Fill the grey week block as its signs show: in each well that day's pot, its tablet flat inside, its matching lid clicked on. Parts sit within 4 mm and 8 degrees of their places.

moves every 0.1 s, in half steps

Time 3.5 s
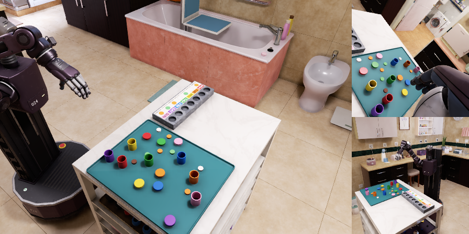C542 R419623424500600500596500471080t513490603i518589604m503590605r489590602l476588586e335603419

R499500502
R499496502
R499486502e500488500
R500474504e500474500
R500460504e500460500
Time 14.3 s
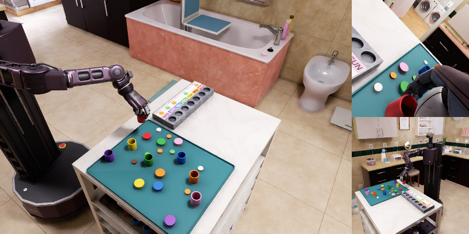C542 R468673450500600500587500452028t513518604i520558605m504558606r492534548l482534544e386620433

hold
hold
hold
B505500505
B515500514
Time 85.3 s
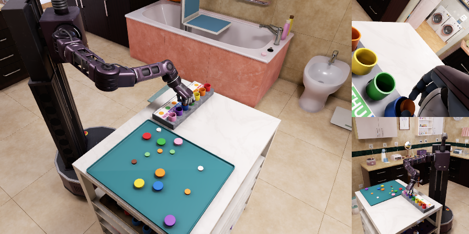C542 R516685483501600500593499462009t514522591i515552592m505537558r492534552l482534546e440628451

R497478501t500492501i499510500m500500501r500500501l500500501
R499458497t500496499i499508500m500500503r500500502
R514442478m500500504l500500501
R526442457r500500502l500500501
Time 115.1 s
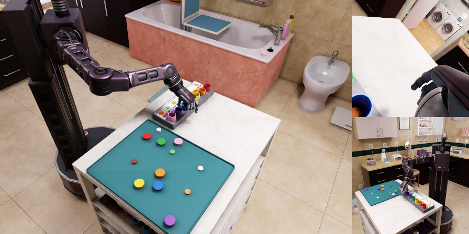C542 R517678468499600500593501462047t513499604i513581604m505536562r491534555l482534549e435629446

R487466455
R490490463t500499500
hold
hold
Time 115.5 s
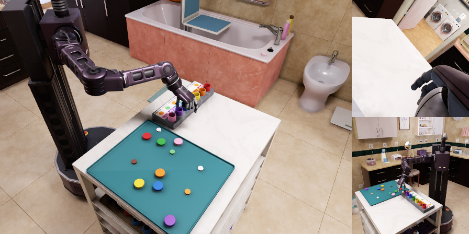C542 R516674462500600500593501462048t513498604i513581604m505536562r491534555l482534549e431627444

hold
hold
R503506513
R504514527
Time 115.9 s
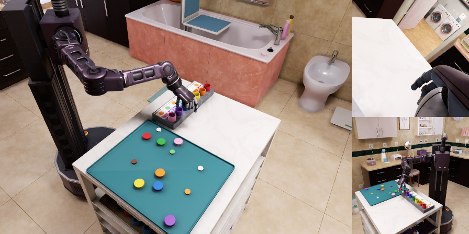C542 R516674463500600500593501462048t513498604i513581604m505536562r491534555l482534549e432627444

R507530539
R506542541e520510517
R505552530e515514515
R500552513e507516508
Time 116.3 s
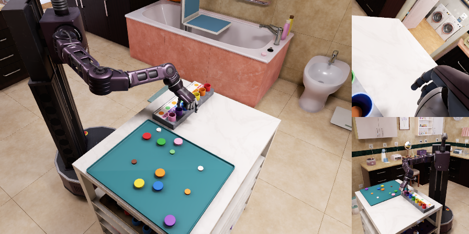C542 R517682469499600500593501462048t513498604i513581604m505536562r491534555l482534549e435629447

R498542504e504516505
R497524501e502508501
R501512503
R503508504
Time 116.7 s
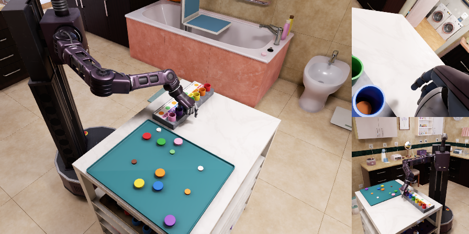C542 R517688470499600500593501462048t513498604i513581604m505536562r491534555l482534549e436632448

R501506503
hold
R497484501
R497458501
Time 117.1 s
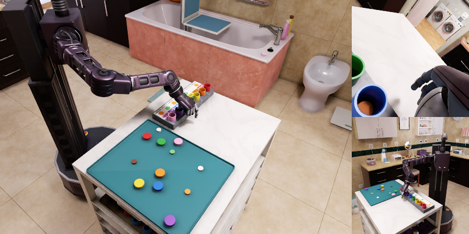C542 R518689470499600500593501462048t513498604i513581604m505536562r491534555l482534549e436632448

R496428495
R494414486
R491436466
R488468453
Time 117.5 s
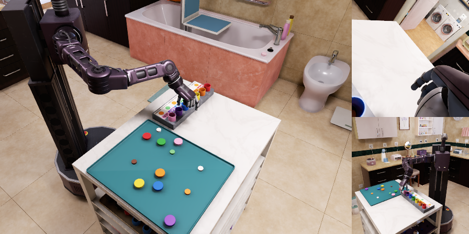C542 R517675467500600500593500462048t513498604i513581604m505536562r491534555l482534549e434627446

R490492463
hold
hold
hold
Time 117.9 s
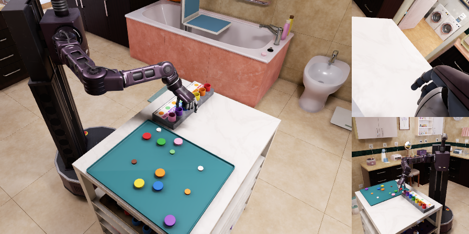C542 R516674462499600500593501462048t513498604i513581604m505536562r491534555l482534549e432627444

R499498502
R498498499t500502498i500497497l501499501
R493500487t500508493i500488487
R487504473500502500500t499511487i500488488
